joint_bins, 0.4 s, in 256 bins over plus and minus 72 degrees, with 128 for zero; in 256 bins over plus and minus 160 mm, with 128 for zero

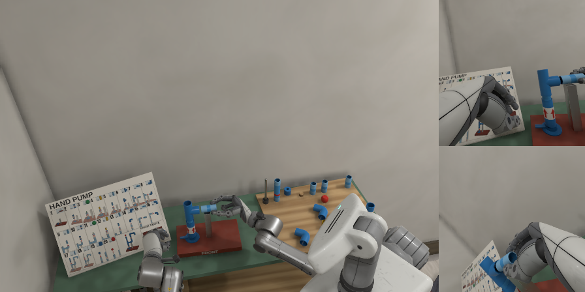R joints 18 12 -19 89 9 -5 89, 750 -114 181, 51 86 -1, 84 -50 21, 19, tips 16 32 134, 25 68 135, 7 67 135, -11 46 60. L joints 31 29 -33 92 26 -28 45, 767 103 139, 37 -58 -72, -86 9 -51, 12, tips 16 -37 134, 26 -64 135, 6 -65 135, -11 -44 71. Torso joints 720. Base. Camera -209 504 1300, 67 -46 -58, -60 -80 -6

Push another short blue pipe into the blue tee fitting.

129 127 128 125 127 133 125 9 127 128 128 128 128 128 128 128 128 128 128 128 128 128 128 128 128 128 128 30 128 128 128 128 128 128 128 128 128 128 128 128 128 128 128 128
